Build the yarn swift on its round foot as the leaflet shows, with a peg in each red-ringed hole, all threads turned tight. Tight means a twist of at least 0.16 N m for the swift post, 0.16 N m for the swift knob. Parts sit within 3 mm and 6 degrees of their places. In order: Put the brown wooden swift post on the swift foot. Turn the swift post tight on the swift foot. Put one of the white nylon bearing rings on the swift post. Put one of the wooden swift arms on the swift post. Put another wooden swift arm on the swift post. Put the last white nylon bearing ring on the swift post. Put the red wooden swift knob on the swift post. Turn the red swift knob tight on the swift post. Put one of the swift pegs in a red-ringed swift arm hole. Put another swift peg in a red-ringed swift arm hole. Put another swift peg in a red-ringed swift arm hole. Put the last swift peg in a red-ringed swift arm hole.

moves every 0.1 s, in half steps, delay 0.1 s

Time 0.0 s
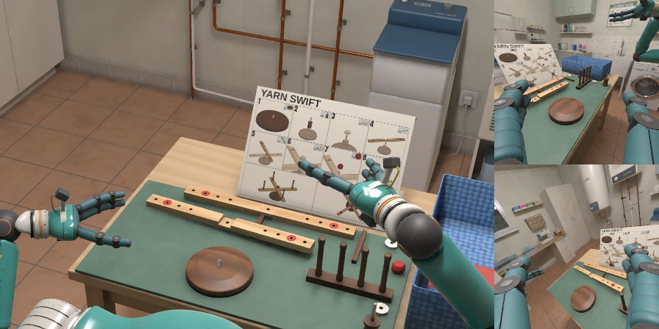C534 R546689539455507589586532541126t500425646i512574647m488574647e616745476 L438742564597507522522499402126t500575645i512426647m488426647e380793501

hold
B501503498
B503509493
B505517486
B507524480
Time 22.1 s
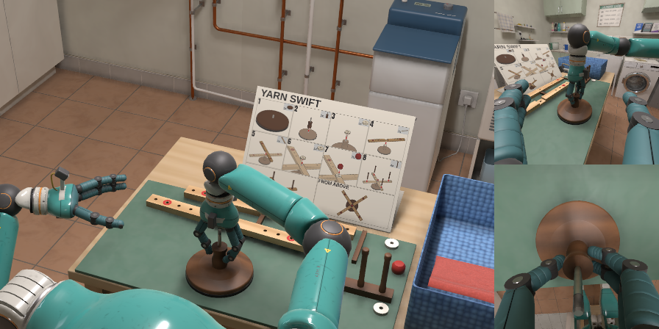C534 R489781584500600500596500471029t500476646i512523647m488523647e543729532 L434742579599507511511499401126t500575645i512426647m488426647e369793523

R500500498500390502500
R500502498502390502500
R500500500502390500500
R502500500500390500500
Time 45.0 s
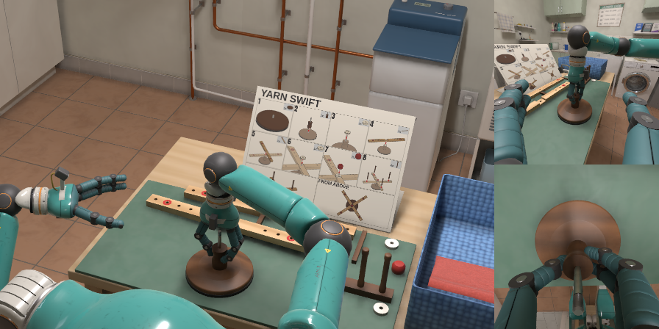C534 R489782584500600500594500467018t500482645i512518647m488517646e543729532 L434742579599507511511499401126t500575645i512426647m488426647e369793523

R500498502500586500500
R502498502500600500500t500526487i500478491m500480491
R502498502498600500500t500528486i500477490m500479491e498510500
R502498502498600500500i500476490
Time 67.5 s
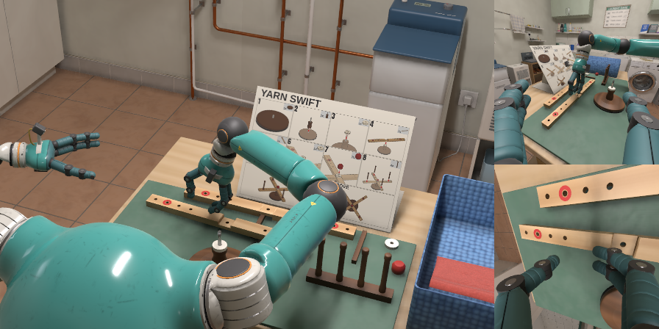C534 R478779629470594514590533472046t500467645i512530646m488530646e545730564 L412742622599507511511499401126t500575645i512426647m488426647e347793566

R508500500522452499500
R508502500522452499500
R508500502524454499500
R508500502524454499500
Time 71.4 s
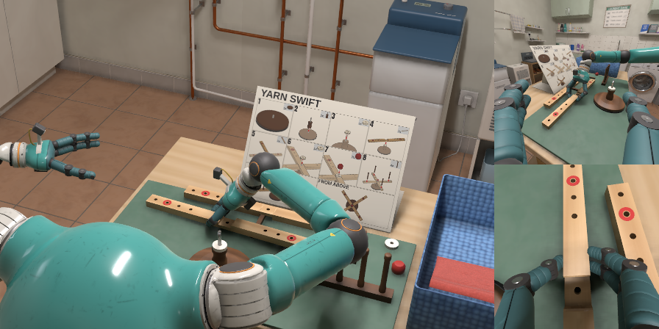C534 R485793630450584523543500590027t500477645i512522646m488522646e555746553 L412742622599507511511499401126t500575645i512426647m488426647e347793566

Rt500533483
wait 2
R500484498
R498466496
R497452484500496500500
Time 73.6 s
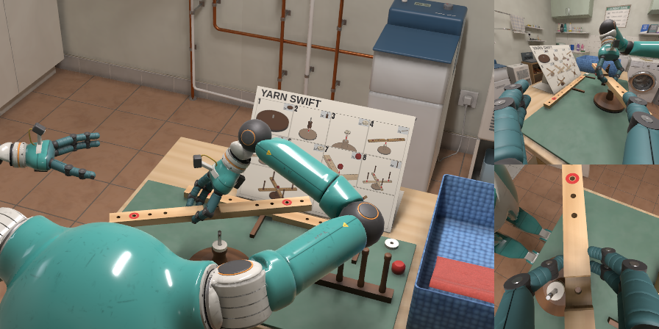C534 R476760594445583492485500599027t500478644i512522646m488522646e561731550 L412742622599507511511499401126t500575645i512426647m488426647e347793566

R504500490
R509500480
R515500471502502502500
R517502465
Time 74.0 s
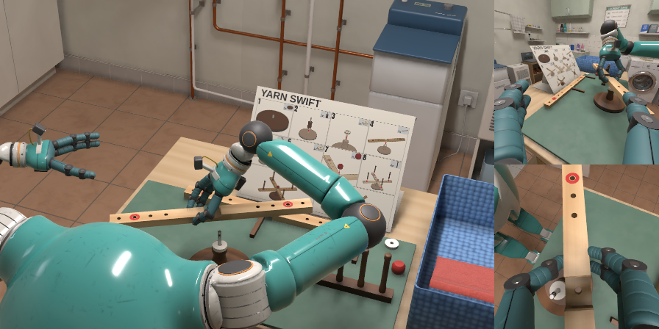C534 R476760592445583492486500599027t500478644i512522646m488522646e563732549 L412742622599507511511499401126t500575645i512426647m488426647e347793566

R515502465502502500500t500532484
R513502470
R511506480500500500500
R506510488
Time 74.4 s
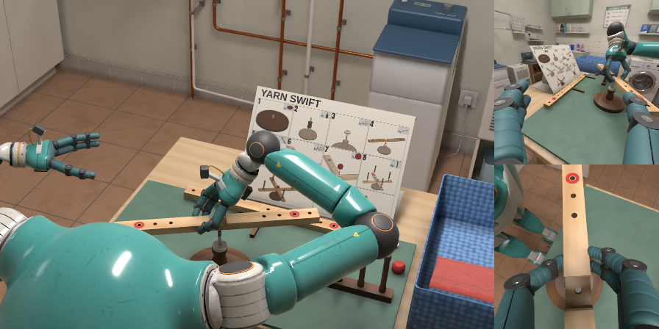C534 R480760584444583494487498599027t500477644i512522646m488522646e568732542 L412742622599507511511499401126t500575645i512426647m488426647e347793566

R502512494
R500512498500500500500
R500512500
R500512500
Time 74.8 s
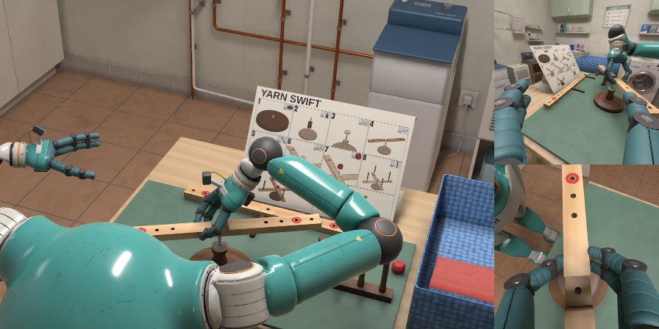C534 R481763583444583494487498599027t500477644i512522646m488522646e569733540 L412742622599507511511499401126t500575645i512426647m488426647e347793566

hold
hold
hold
R500500502
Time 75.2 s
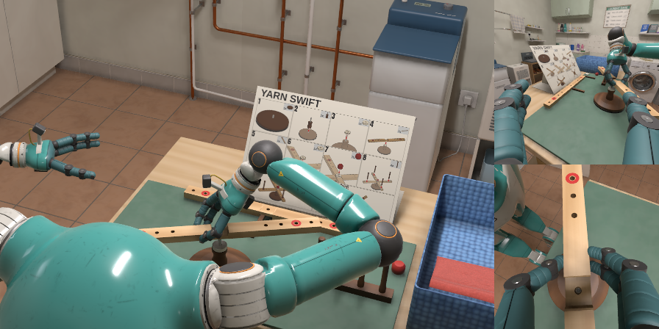C534 R481765583444583494487498599027t500477644i512522646m488522646e569734539 L412742622599507511511499401126t500575645i512426647m488426647e347793566

R500502502
R500504500
hold
R500502500
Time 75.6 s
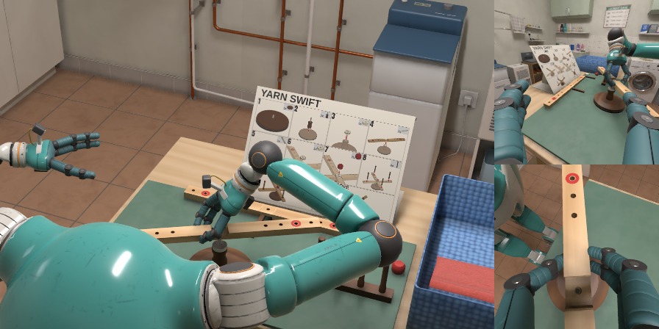C534 R481765583444583494487498599027t500477644i512522646m488522646e569735540 L412742622599507511511499401126t500575645i512426647m488426647e347793566

R500502498
R500502498
hold
R502502500
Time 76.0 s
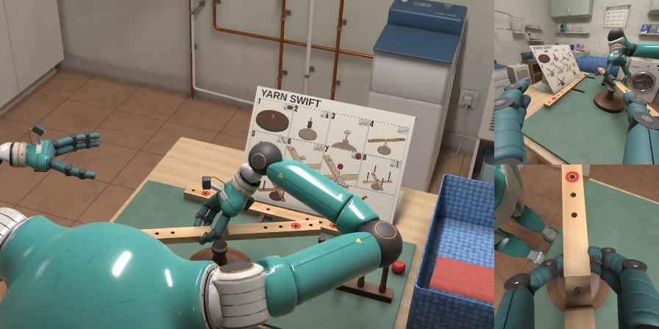C534 R481766583444583494487498599027t500477644i512522646m488522646e569735539 L412742622599507511511499401126t500575645i512426647m488426647e347793566

hold
hold
R500500502
R500504502
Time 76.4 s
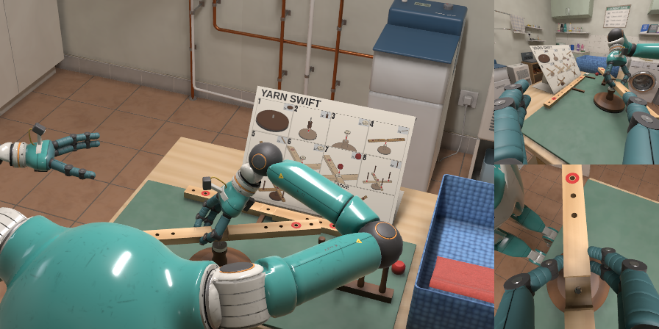C534 R481766583444583494487498599027t500477644i512522646m488522646e569735539 L412742622599507511511499401126t500575645i512426647m488426647e347793566

R500508500500500498500
R500510500
R500510500
R500510500e502498498
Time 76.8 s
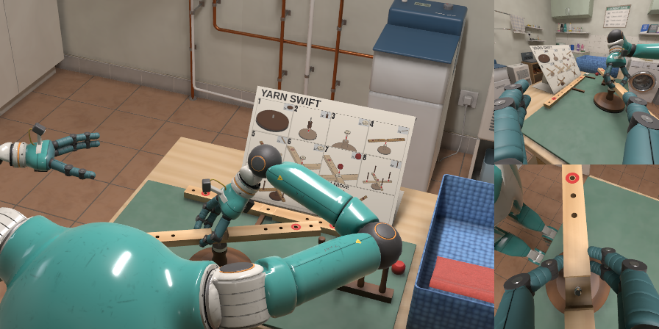C534 R481768583445583494487499599027t500477644i512522646m488522646e569736539 L412742622599507511511499401126t500575645i512426647m488426647e347793566

R500510500
R500510500
R500510500
R500510500
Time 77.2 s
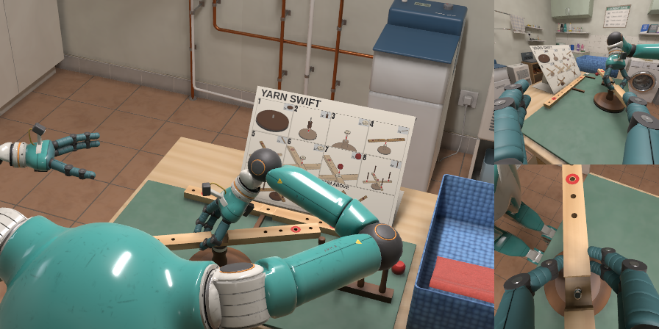C534 R481771583445583494487498599027t500477644i512522646m488522646e569736539 L412742622599507511511499401126t500575645i512426647m488426647e347793566

R500510500
R500512500
hold
hold
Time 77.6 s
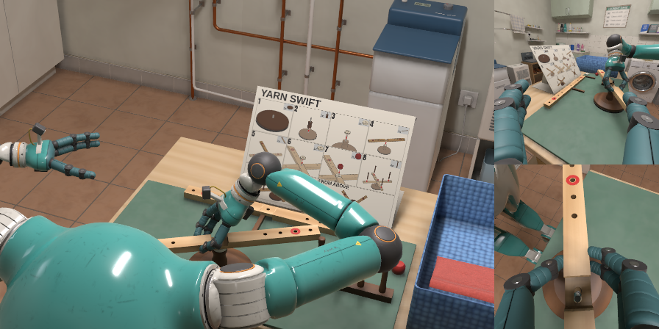C534 R481773583445583494487498599027t500477644i512522646m488522646e569738539 L412742622599507511511499401126t500575645i512426647m488426647e347793566

hold
R500500500
hold
hold
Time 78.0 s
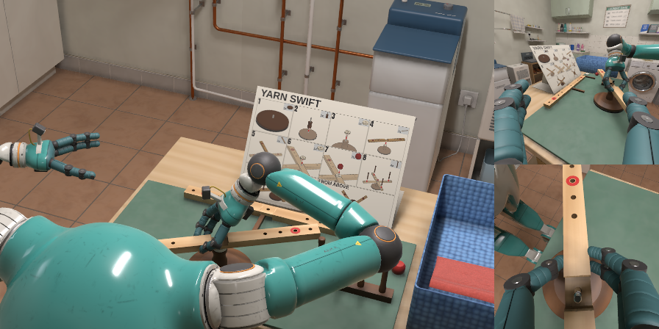C534 R481773583445583494487498599027t500477644i512522646m488522646e569737539 L412742622599507511511499401126t500575645i512426647m488426647e347793566

hold
R500500500
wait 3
Rt500532485m500473488
Rt500518494i500485495m500484495
Rt500502500i500498500m500498500
Rt500499500i500501500m500501500
Rt500498500i500502500m500503500
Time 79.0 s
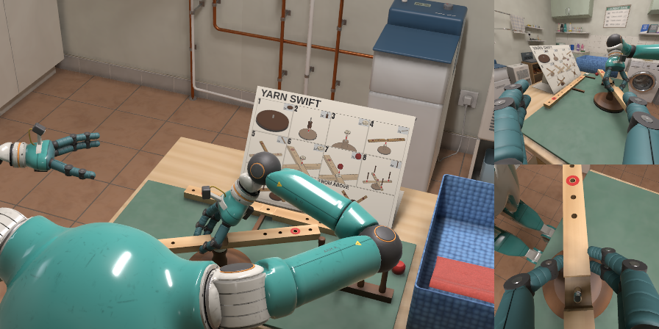C534 R481772583445583494487498599029t500476645i512522646m488522646e569737539 L412742622599507511511499401126t500575645i512426647m488426647e347793566

Rt500497499i500503499m500503499
Rt500494500i500507500m500507500
Rt500493500
Rt500496500
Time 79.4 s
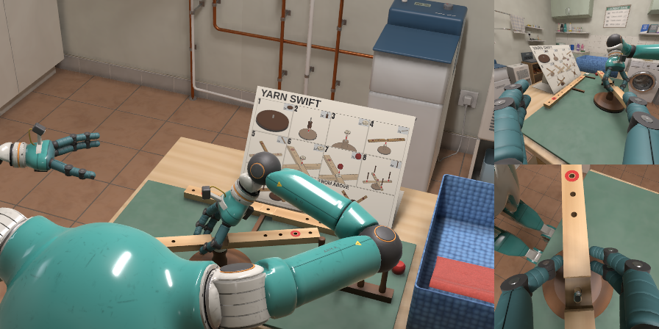C534 R481773583445583494487498599036t500472645i512526646m488526646e569737539 L412742622599507511511499401126t500575645i512426647m488426647e347793566

Rt500498500
hold
hold
hold
R500480500500504500500
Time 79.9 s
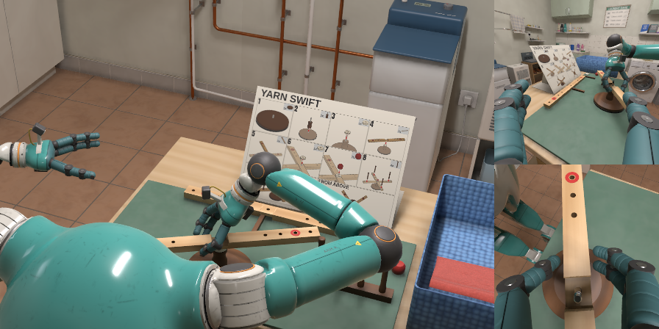C534 R481773583445583494487498599045t500468645i512531647m488531647e569737539 L412742622599507511511499401126t500575645i512426647m488426647e347793566

R502456502500506498500
R511438518498510494500
R519432539496514494500
R530448563498514494500
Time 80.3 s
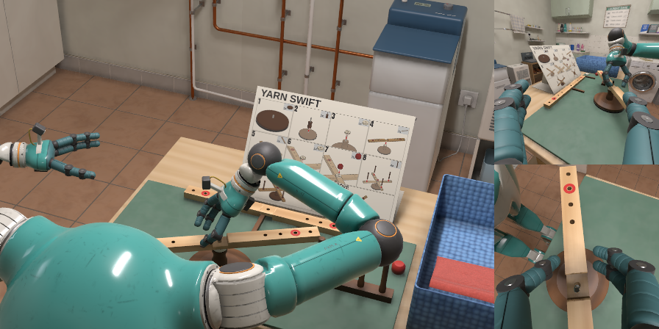C534 R482764585446584496492499600045t500468645i512531647m488531647e569733540 L412742622599507511511499401126t500575645i512426647m488426647e347793566

R539472584498514494500
R545490594498514494500
R544496596498514494500e475484533
R544498596500514494500
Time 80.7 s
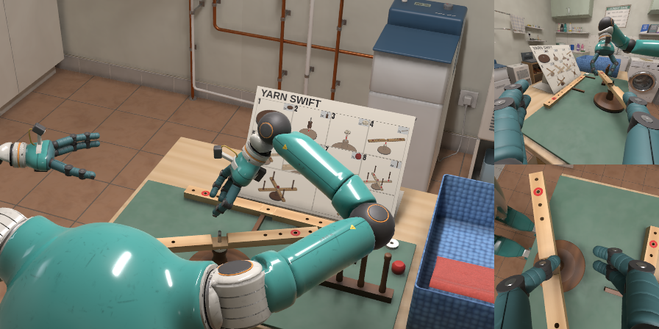C534 R490757602450586500502501600045t500468645i512531647m488531647e565728546 L412742622599507511511499401126t500575645i512426647m488426647e347793566

R544500596500514494500
R544502596500514494500
R544504596500514494500
R544512596500514494500
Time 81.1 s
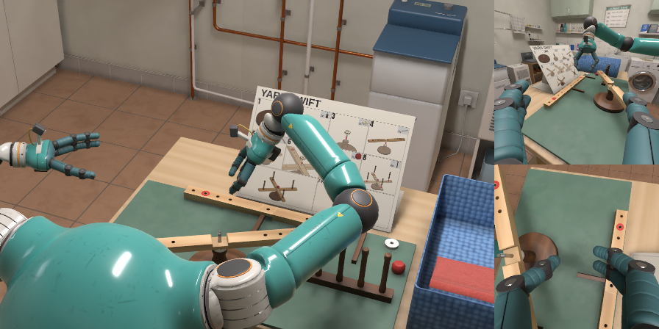C534 R499757622454588504513502599045t500468645i512531647m488531647e557726555 L412742622599507511511499401126t500575645i512426647m488426647e347794566

R541528588500516492500
R531556569500518492500
R520580545502518492500
R509590522502514494500
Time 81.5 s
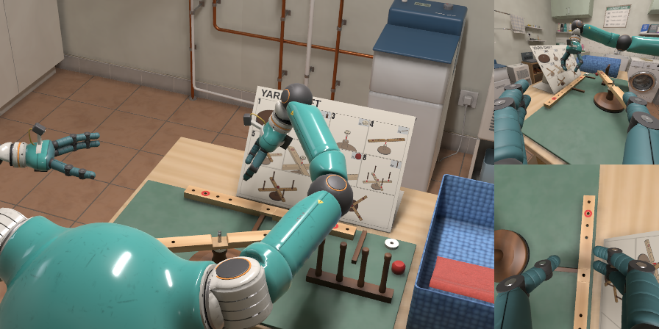C534 R508763641459591508524502597045t500468645i512531647m488531647e546725564 L412742622599507511511499401126t500575645i512426647m488426647e347794566

R502584508500512496500
R500564500500510498500
R500546498502506498500
R500522500
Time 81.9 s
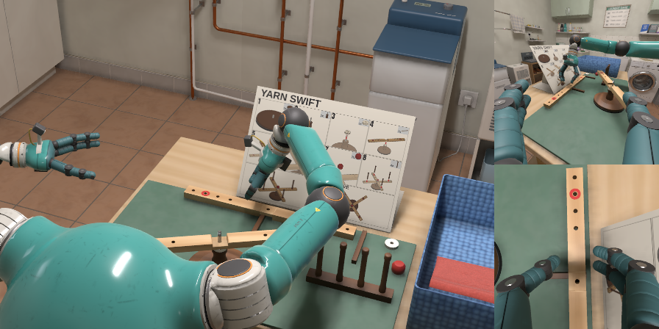C534 R509781644462592512533501594045t500468645i512531647m488531647e546733563 L412742622599507511511499401126t500575645i512426647m488426647e347794566

hold
hold
hold
hold
R500516500498500498500
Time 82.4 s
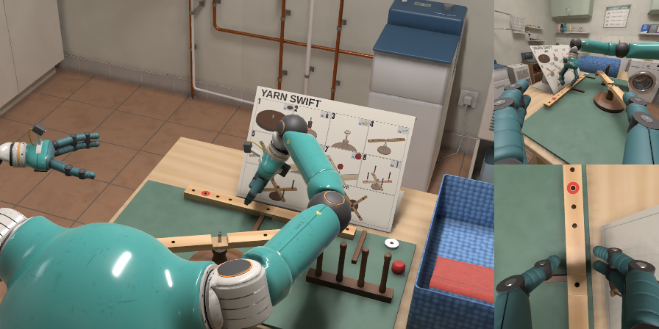C534 R509784644463592513534500594045t500468645i512531647m488531647e547735563 L412742622599507511511499401126t500575645i512426647m488426647e347794566

R498532498
R498538498
R500534498
R500528500
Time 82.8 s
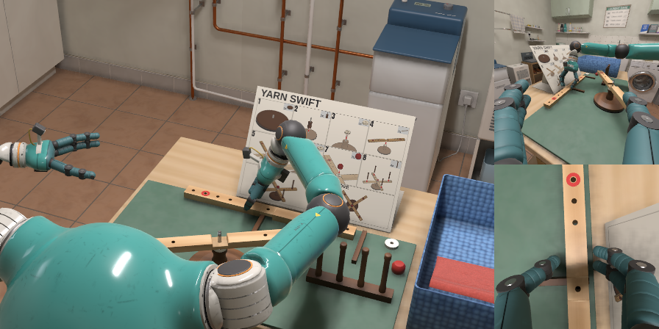C534 R509789643464592512534500594045t500468645i512531647m488531647e546737563 L412742622599507511511499401126t500575645i512426647m488426647e347794566

R498522500
R500512500
R500504500
hold
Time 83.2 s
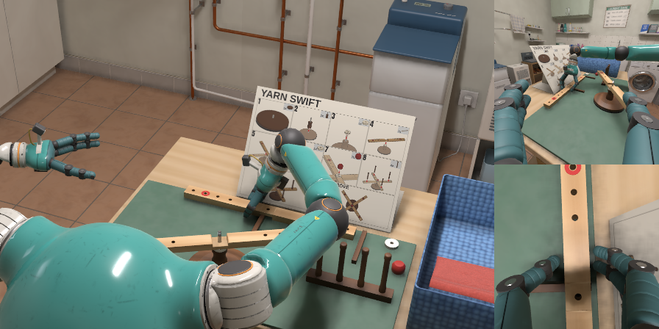C534 R509794643464592512534500594045t500468645i512531647m488531647e546740563 L412742622599507511511499401126t500575645i512426647m488426647e347794566

Rt500504501i500495500m500495500
hold
Rt500504500i500495500m500495500
Rt500505500i500495500m500500499
Rt500505500i500495500m500501500
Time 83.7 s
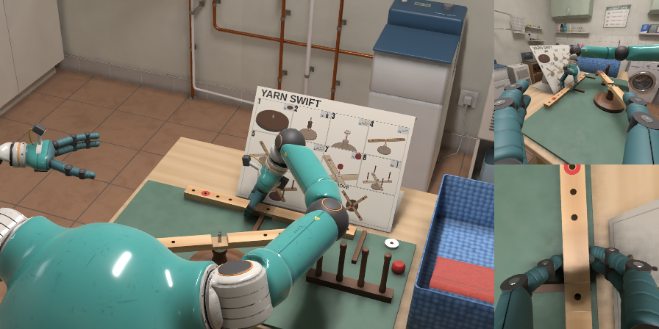C534 R509794643464592513534500594039t500472646i512526647m488529647e546740563 L412742622599507511511499401126t500575645i512426647m488426647e347794566

Rt500505500i500495500
Rt500501500i500499500m500499500
Rt500513496i500490497m500489498
Rt500525489i500480493m500479494
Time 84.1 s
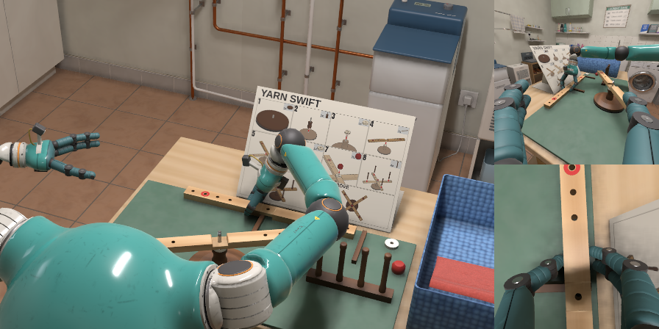C534 R509794643464592513534500594034t500475646i512524647m488530647e546740563 L412742622599507511511499401126t500575645i512426647m488426647e347794566

Rt500533483i500473489m500471490
Rt500530484i500471488
Ri500466486m500472490
Rt500527486
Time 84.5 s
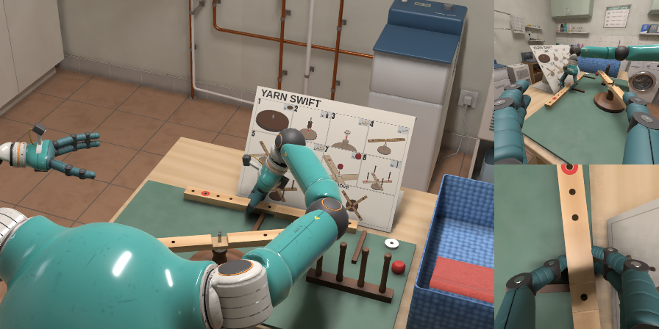C534 R509794644464592513534500594027t500482643i512525647m488527647e546740563 L412742622599507511511499401126t500575645i512426647m488426647e347794566

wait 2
R498484494
R498466494
R498446496498502500500
R500434500498506498500
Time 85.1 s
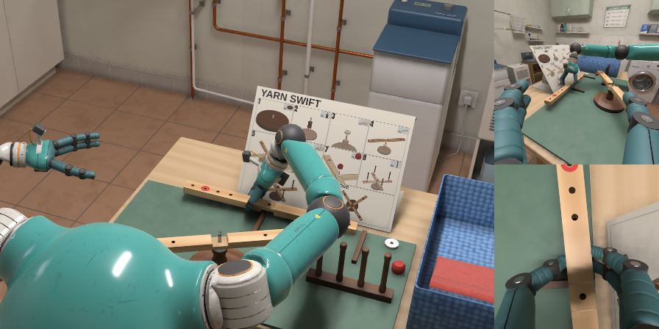C534 R509789643464592513534500594027t500481644i512524647m488525647e546738563 L412742622599507511511499401126t500575645i512426647m488426647e347794566

R500426500498516496500
R500426498496528496500
R498424498494534496500
R498422496494534496500
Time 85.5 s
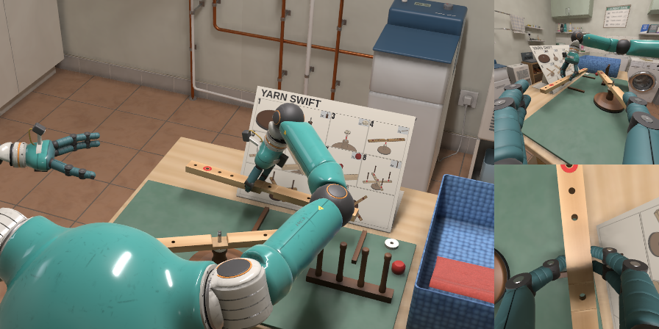C534 R509774643468593516548501588027t500480644i512524647m488525647e548730562 L412742622599507511511499401126t500575645i512426647m488426647e347794566

R494428488496534496500
R493436478496534496500
R489448466496536496500
R486462453498536496500
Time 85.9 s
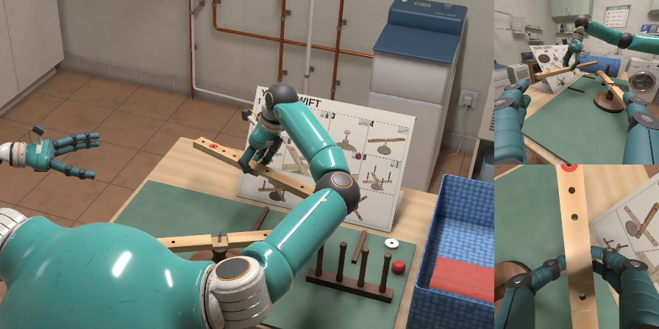C534 R508758640476595521569501572027t500480644i512524647m488525647e550721561 L412742622599507511511499401126t500575645i512426647m488426647e347794566

R482478439498534498500e535474465
R481486427498534498500
R477494421498536498500
R475498419500536500500
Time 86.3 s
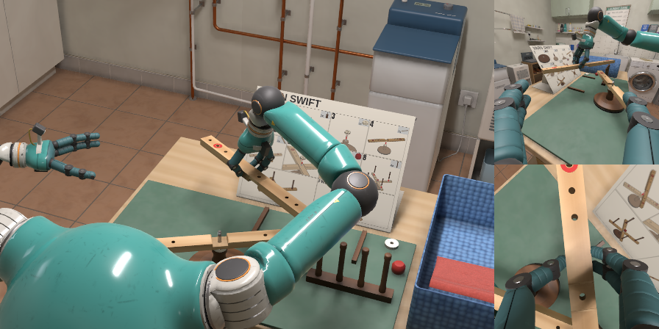C534 R504754626484595526586500551027t500480644i512524647m488525647e557715554 L412742622599507511511499401126t500575645i512426647m488426647e347794566

R477502423500536500500
R481504431500534500500
R484508443500530500500
R486512453500526500500
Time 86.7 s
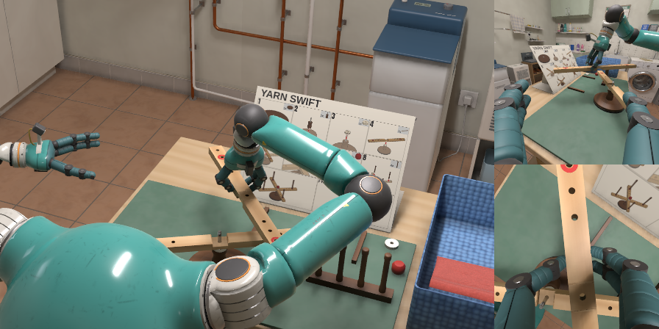C534 R500755610492595531596499528027t500480644i512524647m488525647e562713547 L412742622599507511511499401126t500575645i512426647m488426647e347794566

R489518470500518500500
R495520484500512502500t500528487i500467485m500475490
R498514492498508502500
R500506498
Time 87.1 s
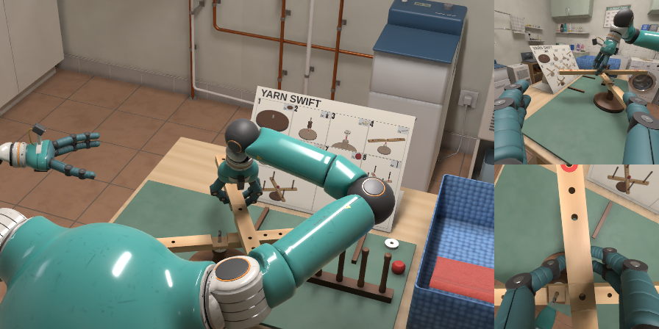C534 R498759605495594533599500515027t500480644i512524647m488525647e564713546 L412742622599507511511499401126t500575645i512426647m488426647e347794566

hold
hold
hold
R492500492500500498500
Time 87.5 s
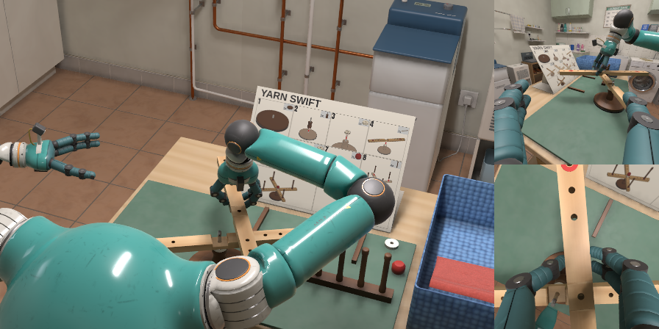C534 R498759605495594532599500514027t500479645i512523646m488524646e564713546 L412742622599507511511499401126t500575645i512426647m488426647e347794566

R485502485502502498500
R475504479
R471504475500504498500
R469504473500504498500
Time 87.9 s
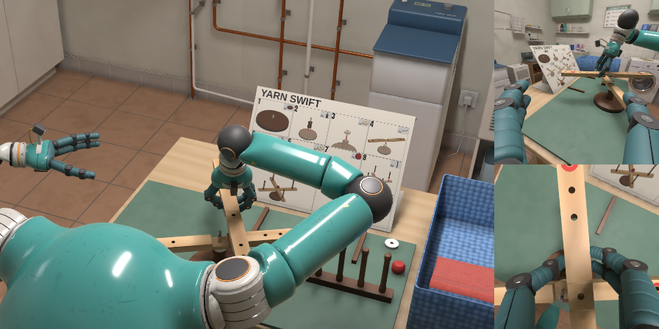C534 R494760601496594534599499513027t500479645i512523646m488524646e563713547 L412742622599507511511499401126t500575645i512426647m488426647e347794566

R471504473502502498500
R475506477500502498500
R483508483
R490512492500502500500
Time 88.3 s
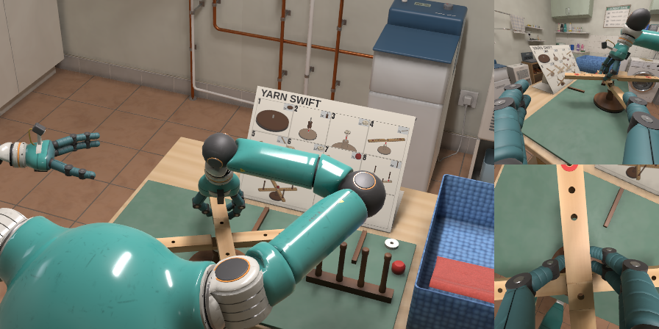C534 R488761596499594535599498511027t500479645i512523646m488524646e560713550 L412742622599507511511499401126t500575645i512426647m488426647e347794566

R496514496
R500514498
R500514500
R500512500
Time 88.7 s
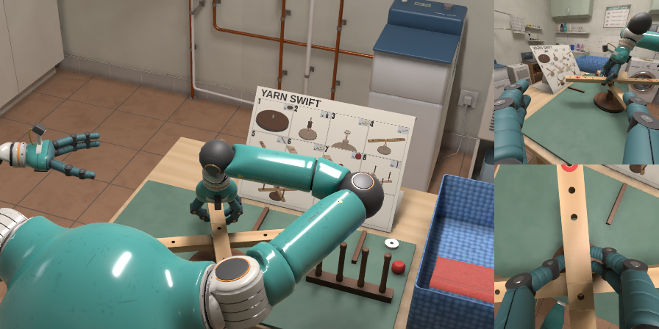C534 R487764595499594535599498510027t500479645i512523646m488524646e559714551 L412742622599507511511499401126t500575645i512426647m488426647e347794566

R500512500
hold
hold
hold
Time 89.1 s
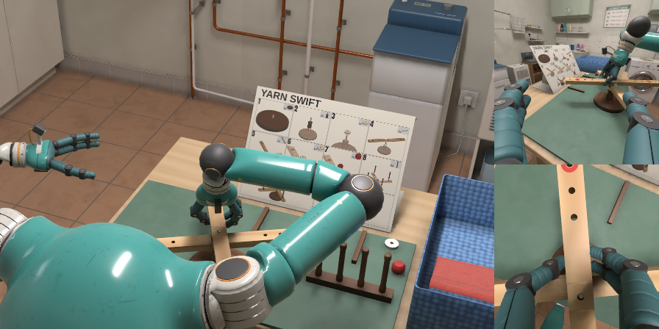C534 R487766595499594535599498510027t500479645i512523646m488524646e559716551 L412742622599507511511499401126t500575645i512426647m488426647e347794566

R500500500
R500502500
R500504500
R498502500
hold
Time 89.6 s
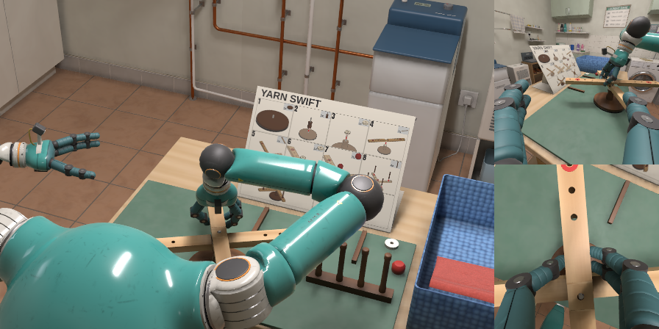C534 R487767595499594535599498510027t500479645i512523646m488524646e559716551 L412742622599507511511499401126t500575645i512426647m488426647e347794566

R498500498
R500502498
hold
R500502500500500500500
